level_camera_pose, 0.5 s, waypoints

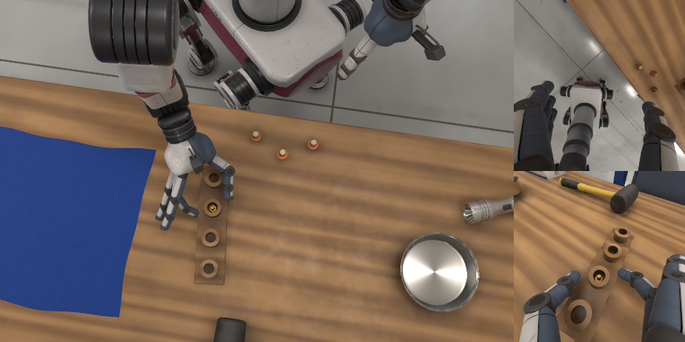R -84 1035 173, 31 61 -73, -88 -11 -47, 55, tips 0 -38 145, 23 99 132, 0 35 146, -23 99 132. L 218 853 412, 0 100 0, -80 0 -60, 126, tips 0 76 145, 23 -74 147, 0 -74 147, -23 -74 147. Camera 1918, 1 98 22, 100 -1 0
R479759293531561427412489453055t500500500i500500500m500500500r500500500 L554713353500600500420500440126t500500500i500500500m500500500r500500500

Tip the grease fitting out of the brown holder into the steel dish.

R479764292532561428412490453055t500500499i500505496r500505496
